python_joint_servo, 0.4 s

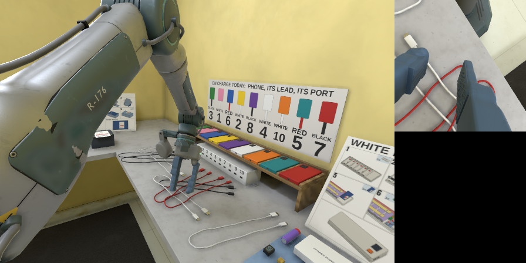R joints -64 48 84 3 77 -1, 244 471 69, -25 -41 -87, -89 45 5, 40. Torso joints 143. Base. Camera 199 -83 426, 19 94 -28, 98 -19 4
arm.servo_j([-1.122, 0.844, 1.461, 0.050, 1.339, -0.017])
arm.gripper.move(0.040)
torso.move(0.143)
base.move(0.000, 0.000, 0.000)

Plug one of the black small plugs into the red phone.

arm.servo_j([-1.142, 0.960, 1.275, -0.095, 1.527, -0.221])
